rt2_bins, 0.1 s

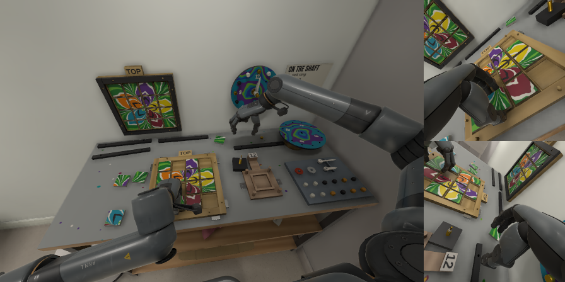R 595 -252 125, 0 0 -100, 40 92 0, 60, tips 17 8 124, 27 84 125, 6 84 125, -13 40 66. L 396 47 32, 0 1 -100, -100 8 0, 46, tips 16 -13 124, 26 -75 125, 6 -75 125, -13 -42 57. Base. Camera 131 -17 547, 71 -15 -69, -21 -98 0

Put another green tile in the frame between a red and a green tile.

0 128 128 128 128 128 128 95 128 128 128 128 128 128 128 128 128 128 128 128 128 128 128 128 128 128 125 128 129 128 128 127 128 128 127 128 128 128 128 128 128 128
